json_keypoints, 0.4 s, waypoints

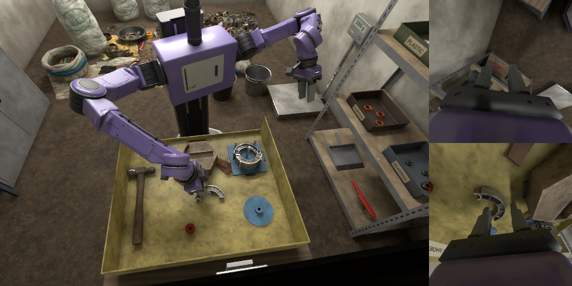R 567 -202 51, 12 36 -93, -94 33 1, 42. L 457 296 187, 42 5 -91, -91 6 -42, 35. Base. Camera 835 -302 756, -50 25 -83, 45 89 0
{"right": {"points": [552.6, -244.9, 162.7, 596.2, -212.5, 51.3, 537.2, -192.0, 51.6]}, "left": {"points": [407.1, 289.9, 296.0, 432.1, 298.1, 175.7, 482.5, 294.8, 198.7]}, "base": [0.0, 0.0, 0.000]}

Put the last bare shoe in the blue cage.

{"right": {"points": [554.6, -234.8, 135.5, 599.1, -202.5, 24.4, 540.1, -182.0, 24.2]}, "left": {"points": [407.0, 289.8, 296.0, 432.0, 298.1, 175.7, 482.3, 294.7, 198.7]}}
